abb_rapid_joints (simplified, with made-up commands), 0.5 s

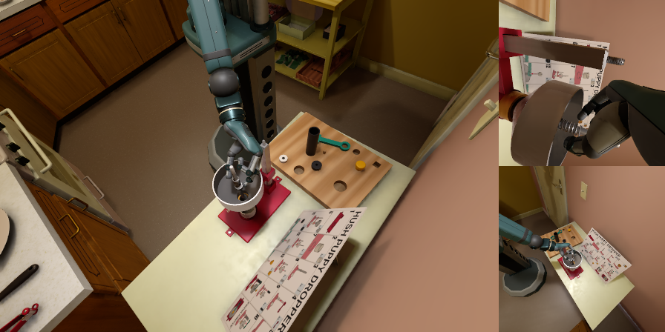R joints -62 37 105 -24 -65, 395 587 249, 76 27 -60, -32 95 1, 19, tips 16 23 124, 15 71 125, 6 43 72. Torso joints 668. Base. Camera 518 873 788, -26 -46 -85, -76 64 -11
MoveAbsJ [-62.3,36.9,104.9,-23.7,-65.4], v10, fine, tool0;
g_MoveTo 19.2;
Set_thumb [15.5,22.8,124.3];
Set_index [15.3,70.7,125.2];
Set_middle [6.1,43.3,72.0];
Set_torso [668.1];
Set_base [0.0,0.0,0.0];

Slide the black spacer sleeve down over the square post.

MoveAbsJ [-63.4,33.8,107.6,-23.2,-64.7], v30, fine, tool0;
g_MoveTo 34.7;
Set_thumb [15.5,12.2,124.3];
Set_index [15.3,80.6,125.2];
Set_middle [6.1,43.3,74.0];
Set_base [-0.1,0.0,0.0];
